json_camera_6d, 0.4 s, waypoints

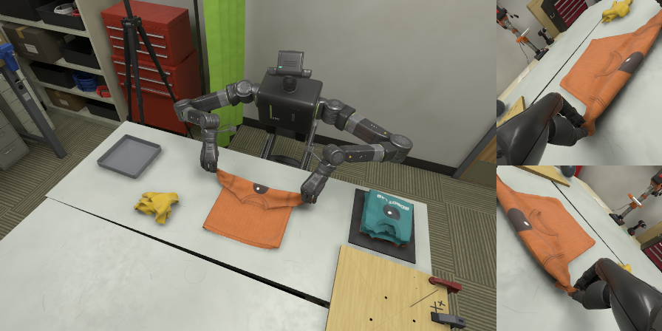R -155 17 1312, -2 68 73, 1 73 -68, 0, tips 15 42 125, 19 55 126, 5 47 126, -13 47 122, -27 49 110. L 244 135 1214, -3 68 73, 70 -51 50, 1, tips 16 -37 126, 20 -52 126, 4 -52 126, -12 -48 122, -27 -49 109. Base. Camera 1026, 2 -68 -73
{"right": {"position": [-0.155, 0.017, 1.312], "rotation": [1.000, 0.001, 0.022, 0.014, 0.730, -0.683], "gripper": 0.000, "thumb": [0.015, 0.042, 0.125], "index": [0.019, 0.055, 0.126], "middle": [0.005, 0.047, 0.126], "ring": [-0.013, 0.047, 0.122], "little": [-0.027, 0.049, 0.110]}, "left": {"position": [0.244, 0.135, 1.214], "rotation": [-0.709, -0.530, 0.465, 0.705, -0.506, 0.497], "gripper": 0.001, "thumb": [0.016, -0.037, 0.126], "index": [0.020, -0.052, 0.126], "middle": [0.004, -0.052, 0.126], "ring": [-0.012, -0.048, 0.122], "little": [-0.027, -0.049, 0.109]}, "base": [0.000, 0.000, 0.000]}

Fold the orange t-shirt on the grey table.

{"right": {"position": [-0.149, 0.013, 1.334], "rotation": [1.000, 0.001, 0.023, 0.015, 0.731, -0.682], "gripper": 0.001, "thumb": [0.019, 0.075, 0.108], "index": [0.020, 0.034, 0.117], "middle": [0.005, 0.038, 0.120], "ring": [-0.013, 0.047, 0.122], "little": [-0.027, 0.049, 0.110]}, "left": {"position": [0.251, 0.131, 1.236], "rotation": [-0.710, -0.526, 0.469, 0.704, -0.498, 0.506], "gripper": 0.000, "thumb": [0.019, -0.073, 0.109], "index": [0.019, -0.031, 0.117], "middle": [0.005, -0.042, 0.121], "ring": [-0.012, -0.048, 0.122], "little": [-0.027, -0.049, 0.109]}, "base": [0.000, 0.000, -0.001]}
